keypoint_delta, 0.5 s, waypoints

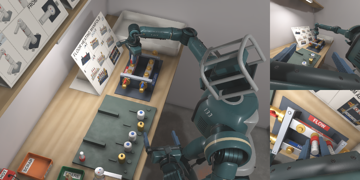R 42 1319 1443, 0 100 0, -48 0 87, 26. L 147 1128 786, -19 7 98, 98 12 18, 110. Base. Camera 2241, 3 74 67, 100 -4 0

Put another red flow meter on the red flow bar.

R500516500488500522512500478 L500499500 B500500500
